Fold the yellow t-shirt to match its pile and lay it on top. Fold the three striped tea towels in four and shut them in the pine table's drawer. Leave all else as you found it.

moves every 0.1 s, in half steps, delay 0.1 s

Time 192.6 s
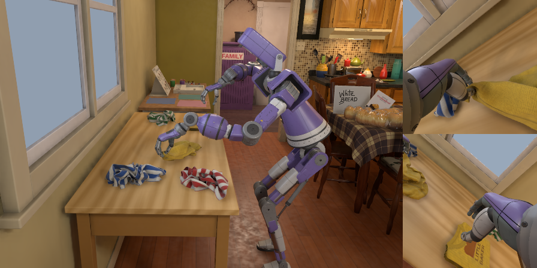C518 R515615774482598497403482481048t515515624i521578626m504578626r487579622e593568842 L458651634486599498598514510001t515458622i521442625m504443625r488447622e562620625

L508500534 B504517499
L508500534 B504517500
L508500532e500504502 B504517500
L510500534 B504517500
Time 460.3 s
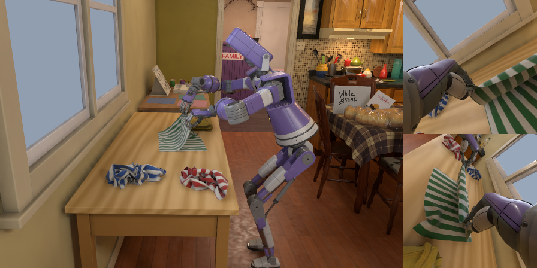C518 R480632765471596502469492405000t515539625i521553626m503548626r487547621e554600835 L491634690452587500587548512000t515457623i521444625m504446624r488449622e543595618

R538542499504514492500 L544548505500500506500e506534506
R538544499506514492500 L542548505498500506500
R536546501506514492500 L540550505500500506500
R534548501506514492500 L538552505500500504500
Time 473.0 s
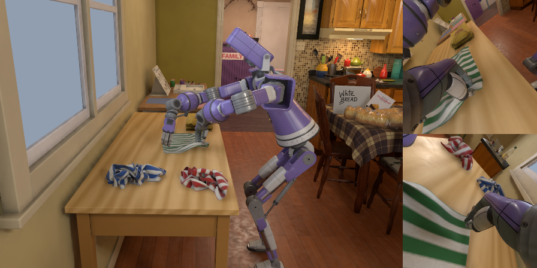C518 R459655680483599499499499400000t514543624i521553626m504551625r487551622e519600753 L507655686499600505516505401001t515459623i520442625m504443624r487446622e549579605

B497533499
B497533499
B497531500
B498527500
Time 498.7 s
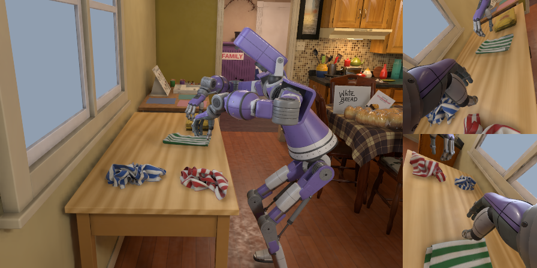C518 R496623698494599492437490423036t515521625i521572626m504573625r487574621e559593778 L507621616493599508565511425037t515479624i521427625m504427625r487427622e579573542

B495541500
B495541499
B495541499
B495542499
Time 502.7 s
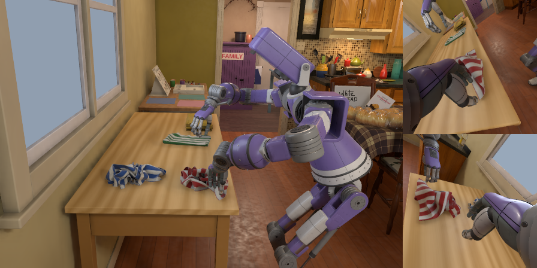C518 R505623632494599492436490424036t515521625i521572626m504573625r487574621e568592712 L522656551499600506519506402038t515480624i521426625m504426626r487425622e577582480

L502510500
L500500500500500500500
hold
hold
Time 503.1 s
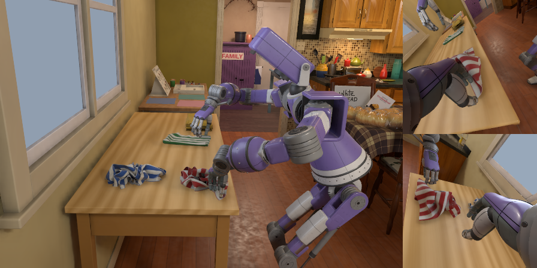C518 R505623632494599492436490424036t515521625i521572626m504573625r487574621e568593712 L522657550499600505519505402038t515480624i521426625m504426626r487425622e576582480

L500502500
L502512502
L502522506
L502530506
L500528506
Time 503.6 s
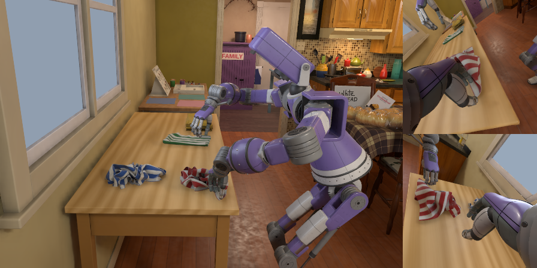C518 R505623632494599492436490424036t515521625i521572626m504573625r487574621e568593712 L523660551499600505519505402038t515480624i521426625m504426626r487425622e575584481

L500520504
L500512502
hold
L502508500t500498501i500502500m500502500r500502500
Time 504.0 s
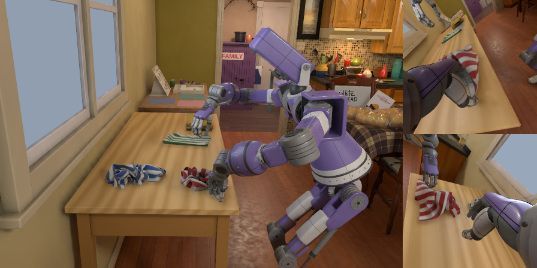C518 R505623632493599492436490424036t515521625i521572626m504573625r487574621e568592712 L522662552499600505519505402039t515481624i521426625m504426626r487425622e574584481

L502506500t500498501m500501500r500506500
L502504500t500492499i500504499m500503499r500507500
Lt501485497i499508498m500505498
Lt501486497i499507499m500505499r500503500
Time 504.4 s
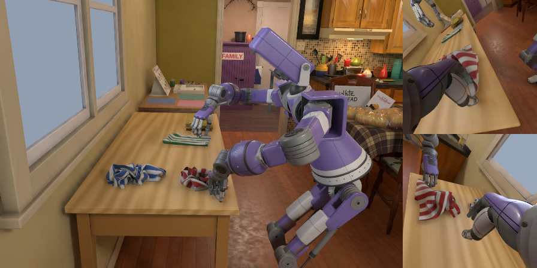C518 R505623632494599492436490424036t515521625i521572626m504573625r487574621e568593712 L522662552499600504519504402037t515480624i521429625m504428625r487430622e574584481

Lt501487497i500507499m500504499r500502500
Lt501491498i500506499m500504500r500503500
L500502500t500495499m500504500r500504500
Lt500500501i500501500
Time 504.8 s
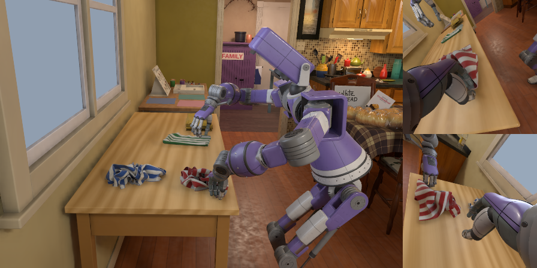C518 R505623632494599492436490424036t515521625i521572626m504573625r487574621e568593712 L523663552499600505519505402013t516464621i521437624m504434624r487434622e574584481

L500504500t499504502i500499501r500504500
L500506500t499505502m500500501
Lt499505502i500498501m500500501r500503500
Lt499506502i500498501
L500508498m500500501
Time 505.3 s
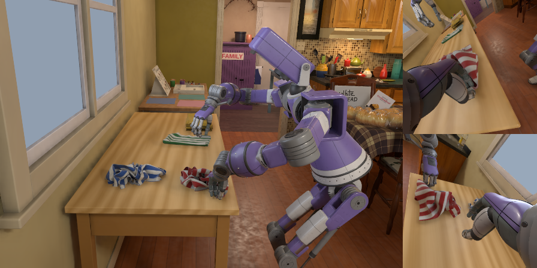C518 R505623632493599492436490424036t515521625i521572626m504573625r487574621e568593712 L522663552499600506519506402011t516464622i521439624m504437624r487440622e574585481

Lt499506502i500498501r500501500
L500506498t499507502i500497501m500499501r500499500
Li500496501r500496500
Lt499508502r500495500
Lt499505502i500499501m500501501r500499500
Lt499502501m499500500r500503500
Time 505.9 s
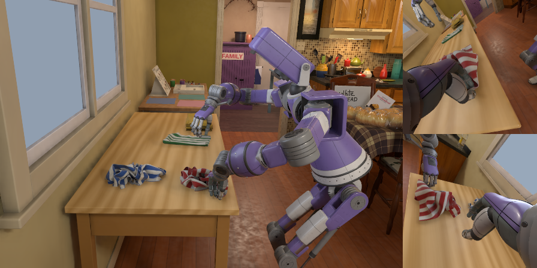C518 R505623632494599492436490424036t515521625i521572626m504573625r487574621e568593712 L522663552499600505519506402013t516465623i521437625m504437625r487436622e574585481

Lt500495499i500503499m500502499
Lt500488497i500507498m500504499r500504500
L500506498t500487496i500508498m500504499
Lm500503499
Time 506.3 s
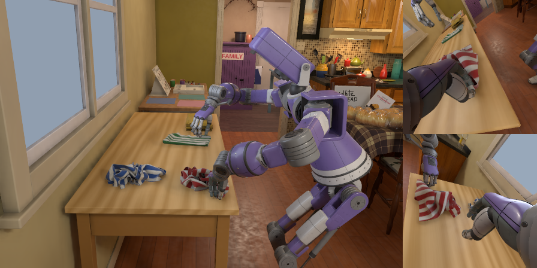C518 R505623632494599492436490424036t515521625i521572626m504573625r487574621e568593712 L522663552499600505519506402002t516457621i521441624m504440624r487441622e574585481

Lt500494498i500505499m500503499r500502499
L502506498m500504499
Lt501494498i500505498
Li500506498r500501500
Lt501493498
hold
L502508498m500504499r500501500
hold
Li500507498r500501500
L502506498r500501500
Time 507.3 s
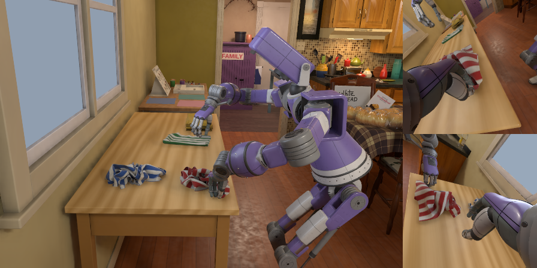C518 R505623632494599492436490424036t515521625i521572626m504573625r487574621e568593712 L522663552499600506519506402000t516456621i521442624m504441624r487445621e574585481

Lt500493497
Lm501504499
Li499507498r500501500
hold
Lm500504499
Lt501492497
Lm500504499
L500504498498498500500
R502500496500502500500 L502496494498492500500
R504500492500504500500 L502486488500486500500i500507497
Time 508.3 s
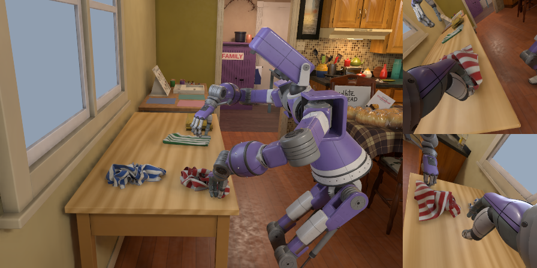C518 R505623632493599492436490424036t515521625i521572626m504573625r487574621e568593712 L523662552499600505521505402000t516456621i521443624m504443625r487446621e575584481

R506500488500506500500 L502474480500478500500r500501500
R508500486500508500500 L502466476500472500500
R508500486500508500500 L502468474500468500500
R506500484500508500500 L502474472500468500500
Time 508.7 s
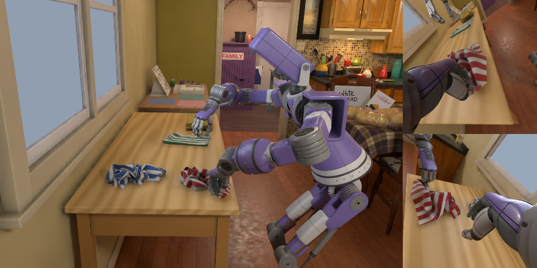C518 R507623629493599493432490427036t515521625i521572626m504573625r487574621e567593711 L523657547498600505538505408000t516456621i521443624m504445624r487447621e583582477

R506502482500508500500 L502480468500468498500
R506504482500508500500 L504482466500468498500
R508506482500508500500 L504484466500468500500
R508506482502508498500 L502486464498468500500
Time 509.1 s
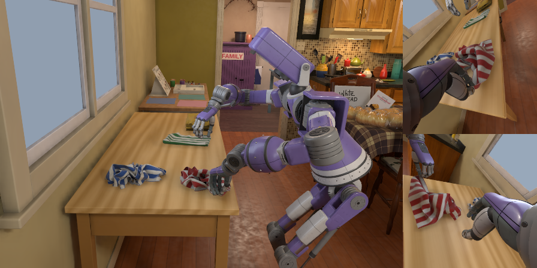C518 R508624626493599493428490431036t515521625i521572626m504573625r487574621e565594710 L524653540497600504559505419000t516455621i521443624m504446624r487447621e592581474

R508506482502508498500 L502488462498470500500
R506506480500506500500 L502488460500468500500
R508506480500506500500 L502488458500468500500
R508506480500508500500 L504488458500470500500
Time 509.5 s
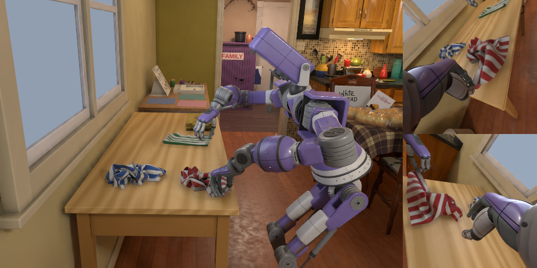C518 R509625622493600494425490435036t515521625i521572626m504573625r487574621e563595708 L524650533497600503573505432000t516455621i521443624m504446624r487447621e599581473

R508506478502508500500 L502488454500470500500
R510506478502510498500 L502488454500468500500
R510506476500510498500 L502488452498468500500
R512506476500510498500 L502488448498468500500
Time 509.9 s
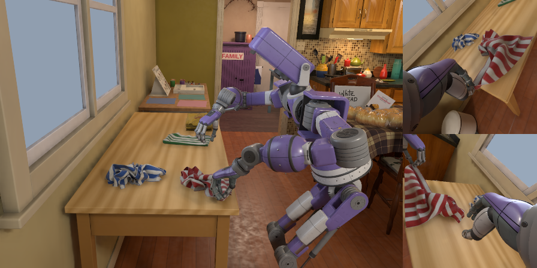C518 R512626617493600495420492440036t515521625i521572626m504573625r487574621e559597704 L524647523496600502588505453000t516455621i521443624m504446624r487447621e609581472

R512506476502508498500 L502488446500470500500
R512506476502510500500 L502488446500470500500e540508502
R512506474500510500500e480504478 L502488444500470500500
R514506476500508500500 L502490448500472500500
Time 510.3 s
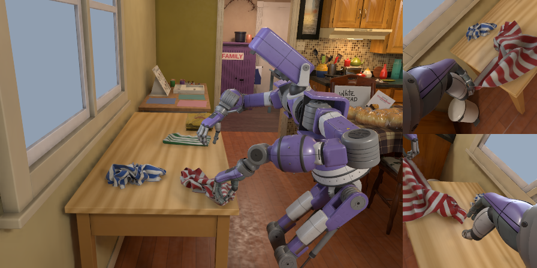C518 R514627613494600496417493445036t515521625i521572626m504573625r487574621e556599700 L525645513496600501595505470000t516455621i521443624m504446624r487447621e615581473

R510502482500506500500 L500490456500478502500e526504504
R508506486500504498500 L502496470498486500500
L500496486498492500500
L500500496
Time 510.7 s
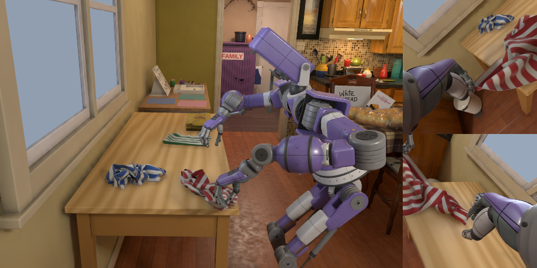C518 R516628609494600496414493449036t515521625i521572626m504573625r487574621e553600697 L525644505495600500599505484000t516455621i521443624m504446624r487447621e620582473

L500500500500500500500
hold
hold
hold
L500484504
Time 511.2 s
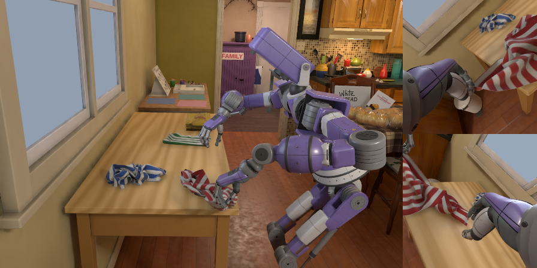C518 R516628610494600496415493449036t515521625i521572626m504573625r487574621e553600697 L525644505495600500599505484000t516455621i521443624m504446624r487447621e620582473

L498466506500500502500
L498444512
L498430518502500504500
L498424524
